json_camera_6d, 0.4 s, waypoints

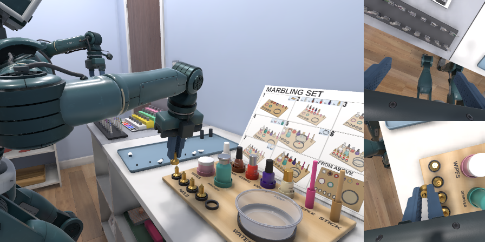R -20 86 590, -14 87 48, 86 -13 49, 11. L -409 -180 1081, 2 97 23, 67 16 -72, 110. Base. Camera 335, -1 -97 -23
{"right": {"position": [-0.020, 0.086, 0.590], "rotation": [-0.486, -0.481, 0.729, 0.863, -0.132, 0.488], "gripper": 0.011}, "left": {"position": [-0.409, -0.180, 1.081], "rotation": [0.741, -0.168, 0.650, 0.672, 0.163, -0.723], "gripper": 0.110}, "base": [0.000, 0.000, 0.000]}

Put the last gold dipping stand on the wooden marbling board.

{"right": {"position": [0.051, 0.113, 0.523], "rotation": [-0.121, -0.515, 0.849, 0.992, -0.040, 0.117], "gripper": 0.000}, "left": {"position": [-0.409, -0.180, 1.081], "rotation": [0.741, -0.168, 0.651, 0.672, 0.164, -0.722], "gripper": 0.110}, "base": [0.000, 0.000, 0.000]}
